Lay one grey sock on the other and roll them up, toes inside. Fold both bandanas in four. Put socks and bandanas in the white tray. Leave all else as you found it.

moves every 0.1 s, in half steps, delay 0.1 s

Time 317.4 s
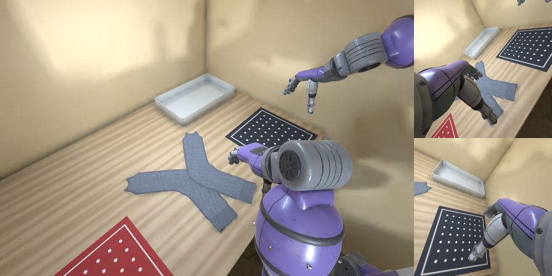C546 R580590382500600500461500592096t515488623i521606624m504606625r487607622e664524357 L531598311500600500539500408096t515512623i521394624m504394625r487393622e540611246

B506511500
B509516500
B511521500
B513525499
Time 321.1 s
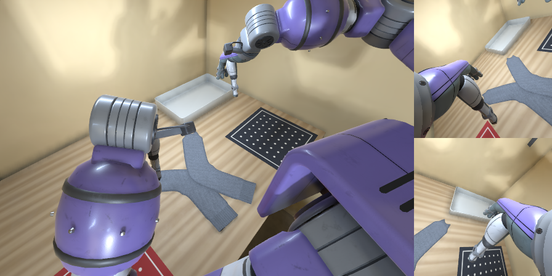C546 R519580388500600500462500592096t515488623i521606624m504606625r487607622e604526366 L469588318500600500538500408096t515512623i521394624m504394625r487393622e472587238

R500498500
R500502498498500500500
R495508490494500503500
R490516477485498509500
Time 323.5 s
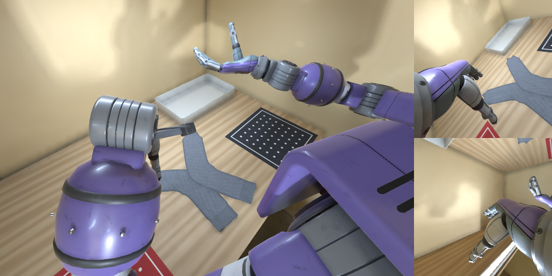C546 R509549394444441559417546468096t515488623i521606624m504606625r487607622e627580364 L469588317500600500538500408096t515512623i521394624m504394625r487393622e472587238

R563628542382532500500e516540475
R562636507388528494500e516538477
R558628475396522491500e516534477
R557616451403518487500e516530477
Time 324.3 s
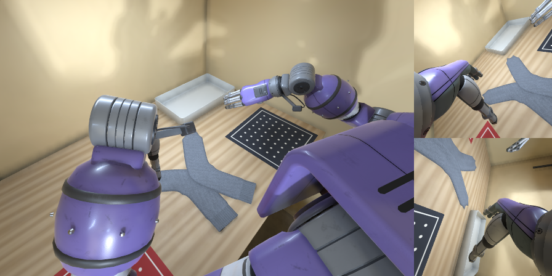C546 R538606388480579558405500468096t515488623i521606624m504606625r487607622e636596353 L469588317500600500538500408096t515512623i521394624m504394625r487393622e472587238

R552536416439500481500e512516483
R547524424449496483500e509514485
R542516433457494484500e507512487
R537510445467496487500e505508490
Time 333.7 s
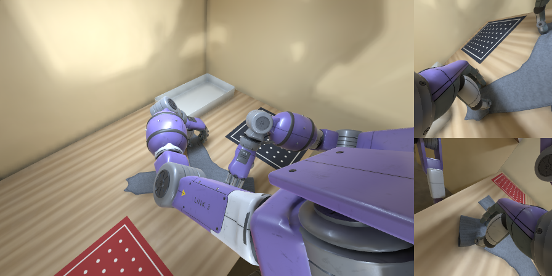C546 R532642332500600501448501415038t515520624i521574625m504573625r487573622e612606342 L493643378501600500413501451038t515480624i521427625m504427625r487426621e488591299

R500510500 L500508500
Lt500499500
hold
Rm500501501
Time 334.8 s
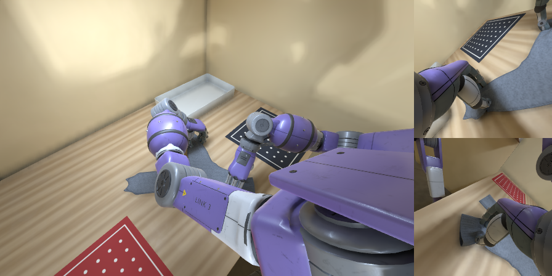C546 R532643331500600501448500415030t515524624i521570625m504568625r487567621e612606342 L493643378500600501413501451032t515478625i521431625m504431625r487431622e488591299

Rt500505500i500496500m500496500r500495500 Lt500494500i500504500m500505500r500505500
R502506502t500505500i500496500m500496500r500495500 Lt500493500i500504500m500505500r500505500
Rt500505499i500496500m500496500r500495500 Lt500493499i500504500m500505500r500505500
Rt500505499i500496500m500496500r500495500 Lt500493499i500505500m500506500r500505500
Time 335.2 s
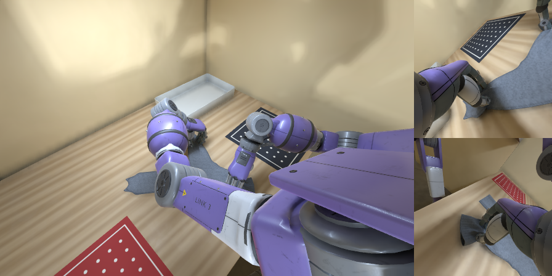C546 R532643331500600501448501415020t515529625i521565625m504563625r487560622e612606342 L493643378500600501413501451020t515472625i521436625m504439626r487438622e488591299

R500508500t500505500i500495500m500496500r500495500 Lt500493500i500505500m500506500r500505500
Rm500496500r500495500 Li500505500m500506500r500505500
Rt500504500i500495500m500496500r500495500 Lt500495500i500505500m500506500r500505500
Rt500505500i500495500m500496500r500495500 L502508500t501493499i500505500m500506499r500505500
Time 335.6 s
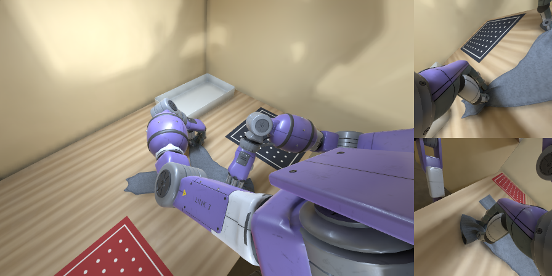C546 R532643331500600501448500415010t515533625i521560625m504558625r487554622e612606342 L493643378501600501413501451007t514466625i521442625m504446626r487445622e488591299

R502506502t500505500i500495500m500496500r500494500 Lt501493499i500505500m500506499r500505500
Rt500505500i500495500m500496500 Lt501493500i500506500m500505500r500505500
R502508502t500506500i500494500m500496501 Lt501498499i500506499r500504500
Rt500507499i500493499m500495500 Lt501496499m501503499
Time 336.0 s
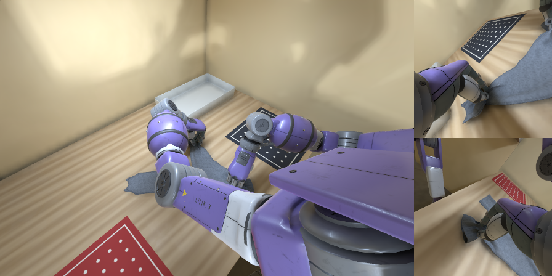C546 R532643331500600501448500415003t515536625i521555626m504554625r487548622e612606342 L493643379501600501413501451000t514463625i522447626m503450626r487450622e488591299

R502508502t500503499i500492498m500494500 L500508498t502481493i498510496m501507496
R502508502t501512496m500497498 Lt504467487i498516493m501510495
Rt503527490i499485494m501493496 Lt506458479i497521489m502513492
Rt505539482i498479490m501490494 L500506500
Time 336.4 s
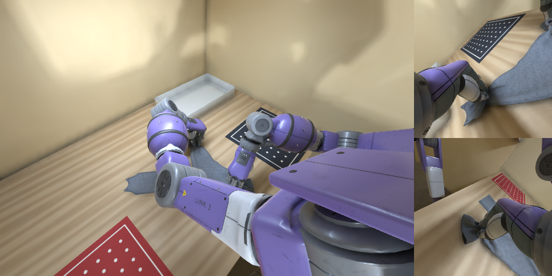C546 R532643331500600501448500415001t515536626i522552626m504551626r487547622e612606342 L493643378501600501413501451000t513463625i518449626m502451626r487453622e488591299

R502506502t505542478i496477488m501488493 Lt507460479i500523489
hold
Lm503511494
Lt505460479
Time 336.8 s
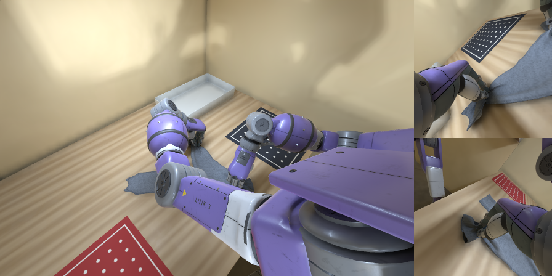C546 R532643332500600501448501415000t516537625i522552626m507553626r487547622e612606342 L493643379501600501413501451000t515462625i521448626m502453625r487453622e488591299

Rm498487493
Lm502512493
hold
hold
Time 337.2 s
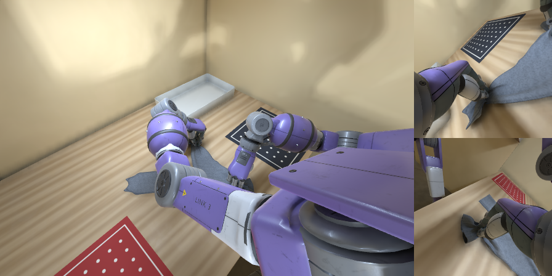C546 R532643332500600501448500415000t515538625i522552626m504553626r487547622e612606342 L493643379501600501413501451000t515461625i522448626m503452626r487453622e488591299

hold
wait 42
R495482493 L493482491
R489456489 L485456485
R483440488 L478440482
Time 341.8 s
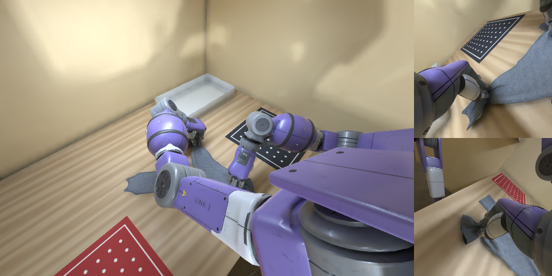C546 R531640331500600501448501415000t515538625i522552626m504553626r487547622e611605343 L492640377501600501413501451000t515461625i521448626m502453626r487453622e486591297

R481434488t505541479 L474436478
R481426490e472468526 L464428473
R479420492e471454536 L455418466
R476428496e469452533 L449424461
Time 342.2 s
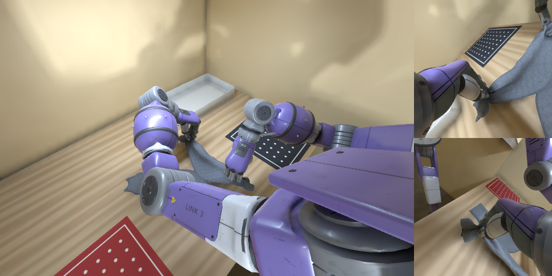C546 R527627329500600501448501415000t515538625i522552626m504553626r487547622e606601346 L486627373501600501413501451000t515461625i521448626m502453626r487453622e481588294

R478440500e473452532 L445438461498498500500
R484464503500504500500e484468521 L455460468498486500500
R490484503500506500500 L468480475498474500500
R492492503498508500500 L472492477498466500500
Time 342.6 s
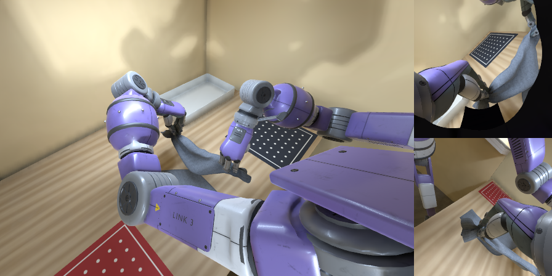C546 R523614328500600501446501416000t515538625i522552626m504553626r487547622e601591353 L475613364501600501416501445000t515461625i521448626m502453626r487453622e474583286

R492494503498510500500 L470496479500462500500
R494498503500508500500 L470498479500462500500
R493500505500508500500 L470502477498464500500
R493500505500510500500 L470504477498464500500
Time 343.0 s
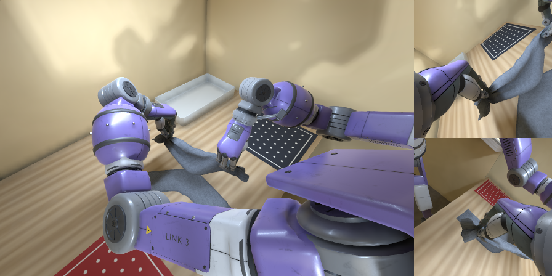C546 R521613329501600500442501419000t515538625i522552626m504553626r487547622e600591353 L469612360501600500432501426000t515461625i521448626m502453626r487453622e471585278

R493500505500510500500 L468504477500462500500
R493502505500508500500 L468504477500462500500
R493504505500508500500 L470506479500466502500
L481504488500480502500
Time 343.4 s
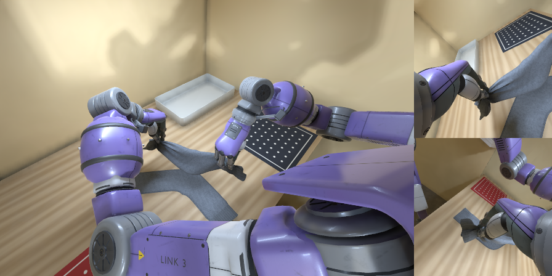C546 R520613330501600500436501423000t515538625i522552626m504553626r487548622e600591352 L461613354501600500458500409000t515461625i522448626m502453626r487453622e469586266

hold
L500500500
Li497524488
hold
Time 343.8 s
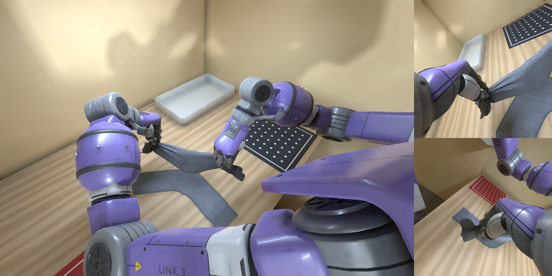C546 R519613331501600500435501424000t515538625i522552626m504553626r487548622e600591352 L460613353500600500464500407000t515461625i522448626m502453626r487453622e469586265

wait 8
R503514510509500493500 L497514512513498493500
R506528521518500483500 L492528525527498488500
R506532525522500480500 L489536529535500487500
R504534520522500482500 L488536525535500487500
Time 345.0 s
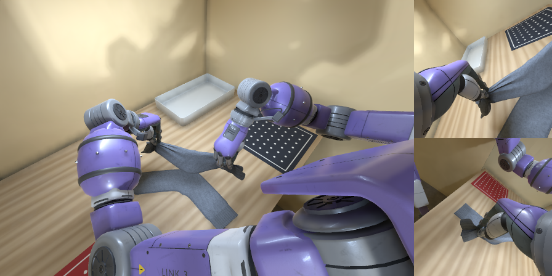C546 R520617334508599509435512425000t515538626i522552626m504553626r487548622e598589353 L459617357506599513464514408000t515461625i522448626m502453626r487453622e473591264

R499536506520500484500 L487538509533500487500
R495536488520502484500 L487538489529500489500
R487532467517502485500e467492489 L483534466525498490500
R482524452513500489500e462480495 L480526452521498494500
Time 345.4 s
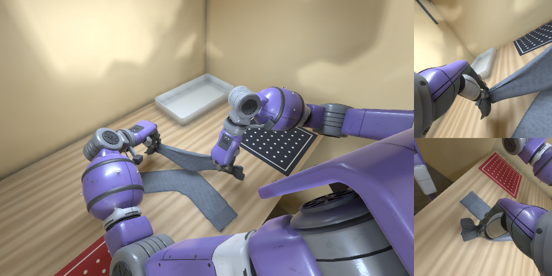C546 R520624334521595523438531428000t515537626i522552626m504553626r487548622e592587352 L457625358515592536467539414000t515461625i522448626m502453626r487453622e478599259

R481522444511500491500e460470496 L481524444517500493500
R481522442509500491500e458466494 L481524444515500493500
R483528444509500493500e457472488 L483528446517500493500
R485534446509500493500 L484536448516500495500
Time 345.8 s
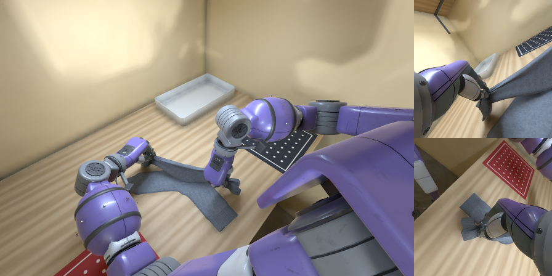C546 R516630323528591531441542431000t515537626i522552626m504553626r487548622e583581350 L452630347519586548470551420000t515460625i522448626m502453626r487453622e483603251

R488538453507500493500 L490538455512500495500
R491538461507500495500 L493538461508502495500
R495536469504500496500e485522471 L495536469506502497500
R498532474502500496500e490522473 L498534476504500498500
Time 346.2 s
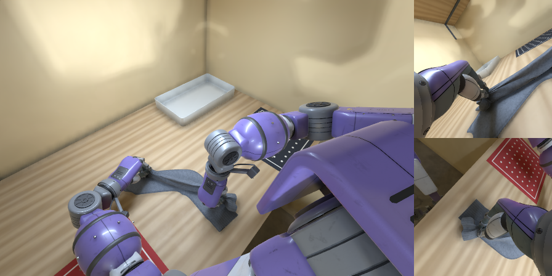C546 R514638314532587537443549434000t515537626i522552626m504553626r487548622e577584343 L450638337522580556472560425000t515460625i522448626m502453626r487453622e486606248

R499518484 L499518486
R501506494t505541479i497478489m501487493 Lt505462480
Rt504530486i497486493m500493495r500503500 L500502500500500500500t504472487i498516493m502504496r500496500
Rt502509495i499501498m500504498r500511500 Lt501494496i499498499m501492499r500490500
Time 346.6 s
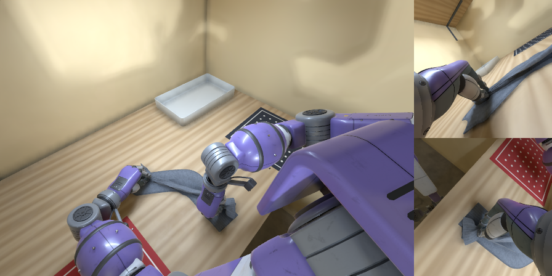C546 R514641311533587538444550434000t514537626i521552626m505553626r487548622e576585341 L450641335522579557472561426000t515460625i522448626m502452626r487453622e487606248

Rt501493499i502511500m500512500r500513500 Lt500510499i499493498m501487500r500485501
Rt502489500i503514500m500512500r501515500 Lt499513500i499485501m501487500r500490500
Rt501487501i502511500m500509500r501510499 Lt500515501i498487499m501488500r500491500
Rt500494500i500504500m500503500r500504499 Lt499512501i499494500m500494500
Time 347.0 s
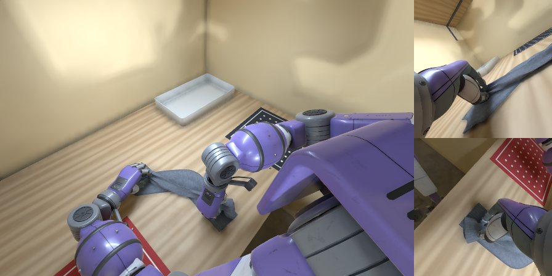C546 R514641311533587537443550434019t515531624i521564625m504565625r487564622e576585341 L450641335522579557472561426014t515466623i522436626m504438625r487439622e487606248

Rt500499500 Lt500511500
Rm500499500 Lt500510501i500501500
Lt500509501
R498500498t500498500i500503500m500502500r500503500 L500504498r500502500
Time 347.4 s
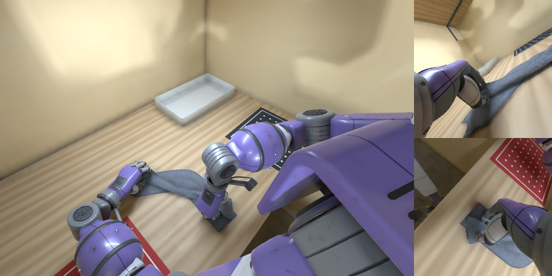C546 R514641311533587537443550434023t515528625i521566625m504565625r487566621e576585341 L450641335522579557472561426022t515471623i521434625m504434625r487434622e487606248

R495498488t500497500i500504500m500504500r500504500 L495500488t500507502i500499500m500499500r500500499
R490496477t500497500 L492498477t500505502i500498500m500498500r500497500
R488494473 L490496473i500497500m500497500r500495500
R490494477 L490496475
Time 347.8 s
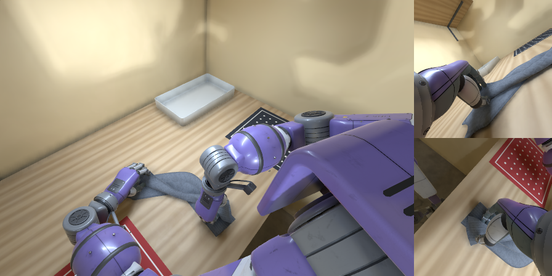C546 R512640307533587537443550434030t515525625i521569625m504569625r487570621e574585338 L449640331522579557472561426026t515473624i521432625m504432625r487432622e487606246

R495496486 L493498483
R498498496 Lt499503500
Lt499503500
Lt499504500
R500498502500502502500 L500498500
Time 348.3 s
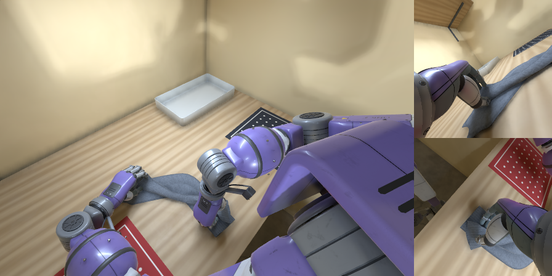C546 R512639305533587537443550434030t515525625i521569625m504569625r487570621e573585337 L448640329522579557472561426029t515475624i521431625m504431625r487430622e486605244

R501484510499514508500 L497480506494504501500t500503501
R502470520497526512500t500498500i500502500m500502500r500502500 L493460513488508505500t500505501i500497500m500497500r500497500
R505466529497532514500t500497500 L486450525483512511500t500503500
R507470535497534516500i500502500m500502500e536492541 L481450534479514512500t500501500r500498500
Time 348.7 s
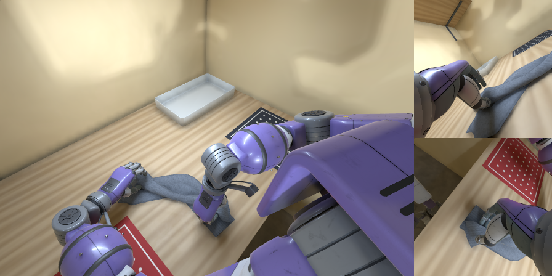C546 R512635308532589532432545442032t515524625i521571625m504570625r487571621e578585342 L447634331522583551468556424035t515479625i521429625m504429625r487429622e481601246

R506476543495532516500e540482548 L474452544473514514500t500499500
R508480549495532516500e544486544 L470456549471516515500
R509484553497534516500e548482542 L468458549473516516500
R511488553497532516500e547484538 L472466540477512512500
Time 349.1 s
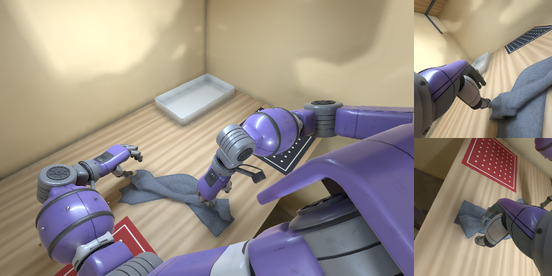C546 R513630317527594521415534460035t515522625i521572625m504572625r487572621e587581352 L441624340517594531453535419036t515479625i521428625m504428625r487428622e470588260

R511486553495532516500 L484476525487508509500
R509486555495534516500
R509486553497534516500
R511488553497532516500
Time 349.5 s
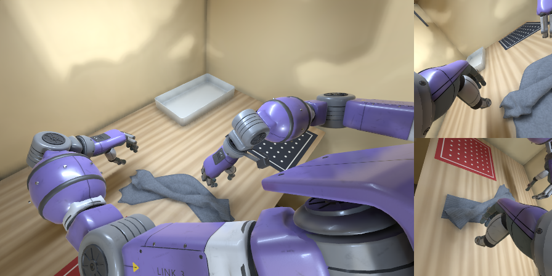C546 R515627329520597512404522483035t515522625i521572625m504572625r487572621e598582358 L438621344514597522447526419036t515479625i521428625m504428625r487428622e468584266

R509488553495532516500
R509488553495532514500
R509486553497532514500
R511488553497534516500e540518500
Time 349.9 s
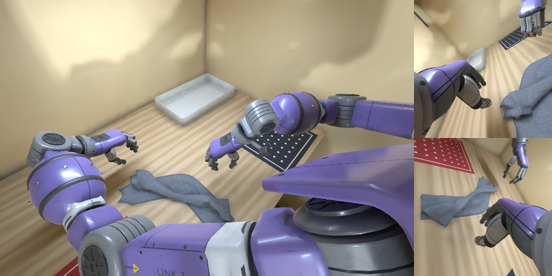C546 R517624340511599504401510506035t515522625i521572625m504572625r487572621e608584360 L438621344514597522448526419036t515479625i521428625m504428625r487428622e468584266

R511488553497534516500e541520496
R510490547497530514500e534514497
R505494531499518510500
hold
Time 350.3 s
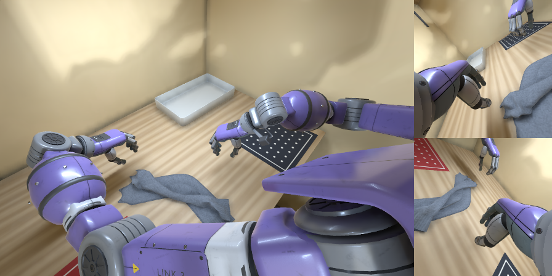C546 R519622351500600500404500529035t515522625i521572625m504572625r487572621e615587359 L438621344514597522448526419036t515479625i521428625m504428625r487428622e468584266

R500498500500500500500
hold
hold
R499502490498486504500t500498500i500502500m500502500r500503500 L512504499487502509500t500502500i500498500m500498500r500498500
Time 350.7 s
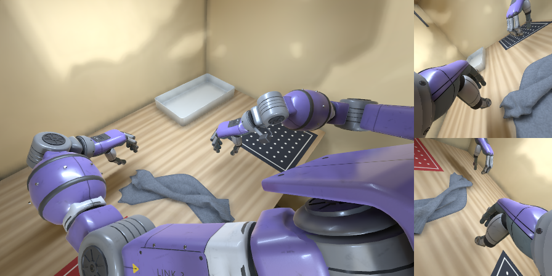C546 R519622351499600500405499530035t515522625i521572625m504572625r487572621e615587359 L438621344514597522448526419036t515479625i521428625m504428625r487428622e468584266

R500504480497470506500m500503500 L526510498476506518500
R502504478497466508500t500498500i500502500m500502500 L532510499472510522500i500498500r500498500
R500504476495466510500 L530512499472510522500
R500504476493466507500 L528512498472508522500
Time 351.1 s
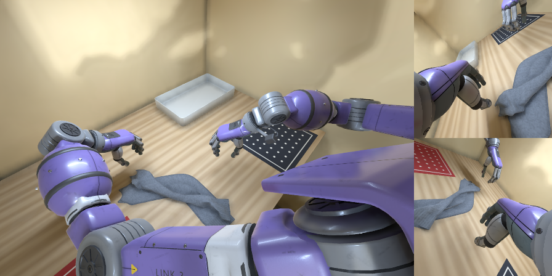C546 R519622347495600498401495510039t515520625i521574625m504574625r487575621e618587360 L443623343502600505441505419039t515480625i521426625m504426625r487425622e468584265

R500504476495464508500 L530514499472508520500
R500504478495464508500 L528518500474508520500
R500506478495464508500 L530524501472510522500
R500504478495466508500 L530532499474510520500
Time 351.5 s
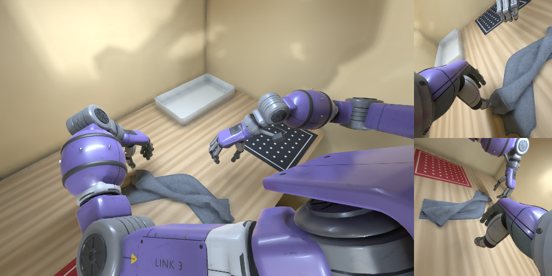C546 R518623342491599492402490486040t515520625i521574625m504574625r487575621e619587360 L448626342488598486438482424040t515480625i521426625m504426625r487425622e468583267

R500504478495466508500 L528538496478508516500
R498504478495466508500 L518526500489504509500
R498504476495464508500 L508510501496500504500
R500504476495464508500
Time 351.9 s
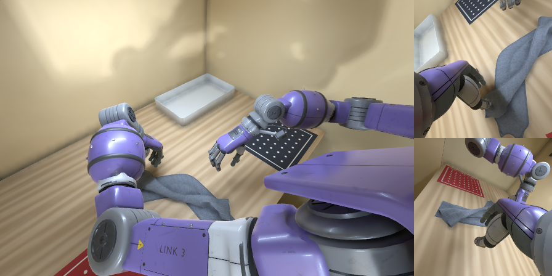C546 R518624336488598485411483458040t515520625i521574625m504574625r487575621e617587360 L453632341475593472438462431040t515480625i521426625m504426625r487425622e470585271

R500504476495464508500
R498504478495466508500
R498506478495466508500
R500508480495464508500e472504494
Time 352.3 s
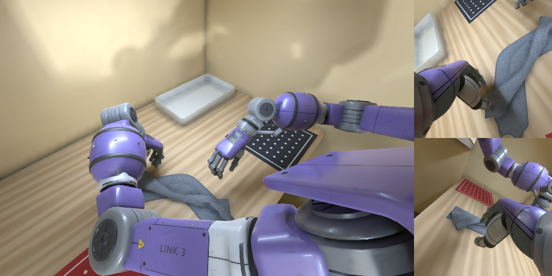C546 R518625331487597478426476437040t515520625i521574625m504574625r487575621e613589358 L453632341475593472438462431040t515480625i521426625m504426625r487425622e470585271

R500508480495464510500e470504493
R498510478495464510500e467506489
R498514478495466508500
R498518476495466508500
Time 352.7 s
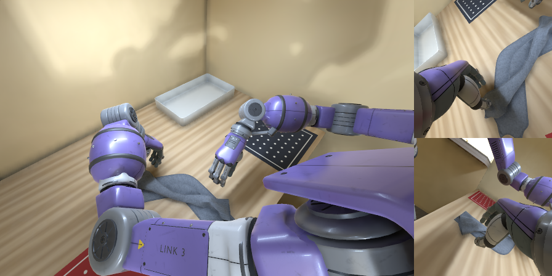C546 R518627325487595471448469421040t515520625i521574625m504574625r487575621e606590355 L453632341475593472438462431040t515480625i521426625m504426625r487425622e469585271

R498520474495466508500
R498520476497466506500
R498522480497468506500
R499514488498482504500
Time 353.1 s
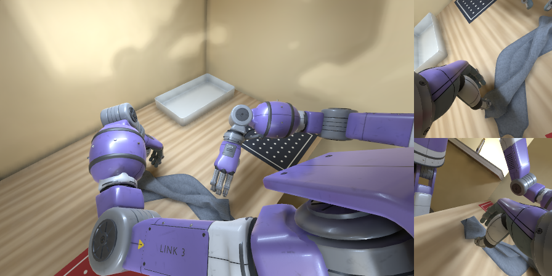C546 R518631320490593465472464411040t515520625i521574625m504574625r487575621e597591351 L453632341475593472438462431040t515480625i521426625m504426625r487425622e469585271

R500506496500494502500
hold
hold
R498516498 L496518496
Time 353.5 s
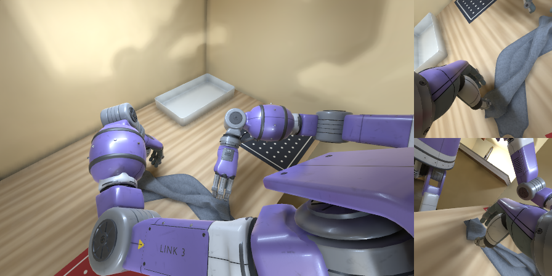C546 R518633319491593464477463410040t515520625i521574625m504574625r487575621e596592350 L453632341475593472438462431040t515480625i521426625m504426625r487425622e469585271

R499534494 L495534493500502500500
R499540490500502498500 L493540493
R497530492t500504500i500497500m500497500r500498500 L493532493t500496500i500502500m500503500r500503500
R497522492t500506500i500495500m500495500r500495500 L495524492t500493500i500505500m500505500r500506500
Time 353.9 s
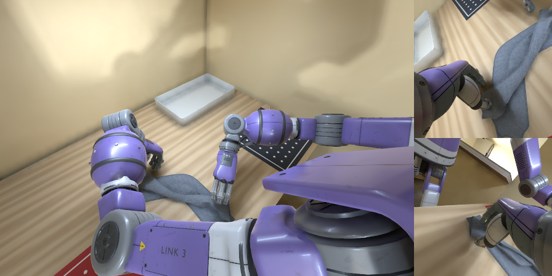C546 R517639317491593464476463410040t515520625i521574625m504574625r487575621e595594347 L452639340475593472437462432039t515480625i521426625m504426625r487425622e470587270

R497512492i500495500m500495500 L495512493m500505500
R499506494t500505500i500495500m500495500r500495500 L496504496t500494500i500505500m500505500r500506500
Rt500504500i500495500m500495500r500496500 L498502498t500495500i500505500m500505500r500506500
R500502498t500504500i500495500m500495500r500496500 L498502498t500495500i500504500m500505500r500506500
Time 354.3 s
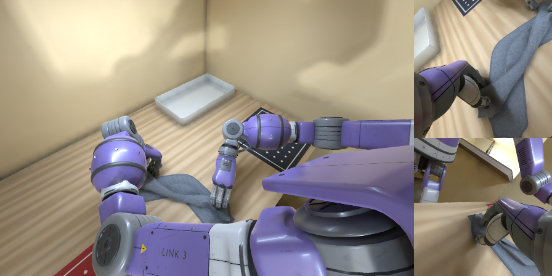C546 R517641316491593464476463410026t515527624i521568626m504568625r487569621e594595347 L451641339475593472437462432025t515472625i521432625m504433625r487433622e471587270

R500502498t500504500i500494500m500495500r500496500 Lt500495500i500505500m500505500r500506500
R500502498t500504500i500494500m500495500r500496500 Lt500495500i500505500m500505500r500506500
Rt500504500i500494500m500495500r500496500 L498500500t500495500i500505500m500505500r500506500
R498502498t500504500i500494500m500495500r500496500 L498502498t500494500i500505500m500505500r500506500
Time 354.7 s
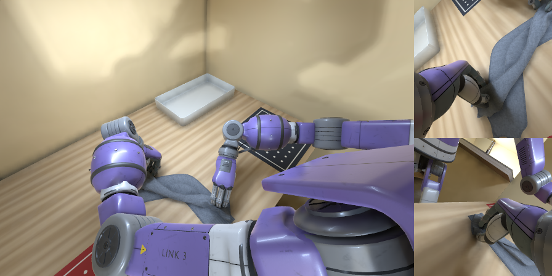C546 R517642315491593464476463410014t515532624i521560626m504561625r487564621e594595346 L450642338474593472437462432013t515466625i521438625m504439625r487441622e471587269

Rt500505500i500494500m500495500r500496500 Lt500494500i500505500m500505500r500506500
Rt500505500i500494500m500495500r500495500 Lt500494500i500505500m500505500r500506500
R500500498t500505500i500494500m500495500r500495500 L498500500t500493500i500505500m500505500r500506500
Rt500505500i500493499m500495500r500495500 Lt500493500i500506500m500506500r500506499
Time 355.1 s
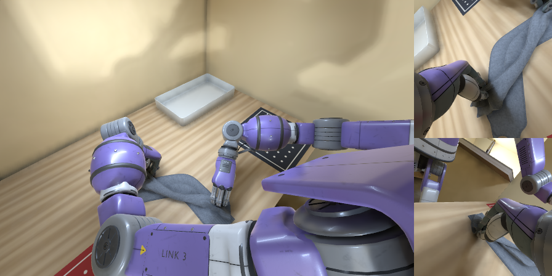C546 R517642315491593464476463410002t515537625i521553626m504555626r487558621e594595346 L450642338474593472437462432000t515460625i521444626m504445626r487448622e471588269

R500502498t500505500m500494500r500495500 L498502498t500493499i500507500m500506500
Rt500508499i500495498m500494499r500495500 L498502498t500496498i500509498m500507499
Rt501511497i499494498m500498499r501493500 Lt501486496m501504498
R500502498t502525490i498486494m501494496 Lt503470489i498515494m501508495
